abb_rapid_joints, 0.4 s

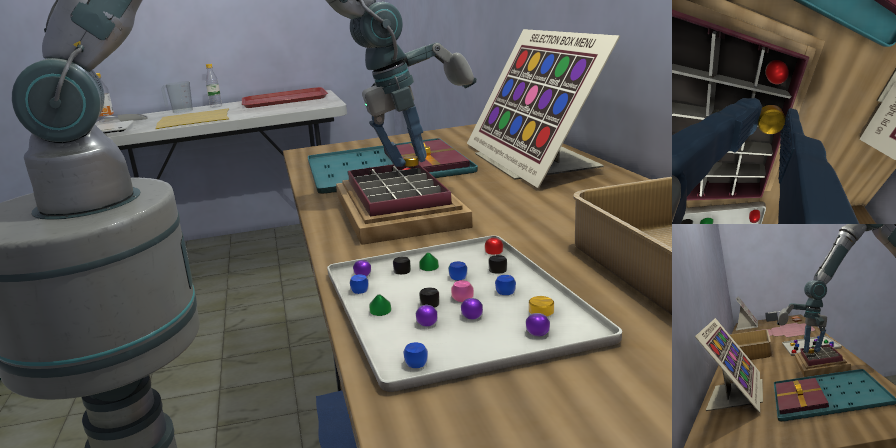R joints 10 35 106 -5 27 103, 613 -115 89, 22 -8 -97, 92 -32 23, 26. Torso joints 157. Base. Camera -7 -1086 376, 39 86 -33, 89 -44 -11
MoveAbsJ [10.3,34.5,105.5,-4.7,26.6,102.7], vmax, fine, tool0;
g_MoveTo 25.7;
Set_torso [156.6];
Set_base [0.0,0.0,0.0];

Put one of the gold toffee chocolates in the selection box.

MoveAbsJ [10.4,35.0,105.5,-4.5,26.0,102.4], vmax, fine, tool0;
g_MoveTo 21.1;
Set_base [0.1,0.2,0.0];
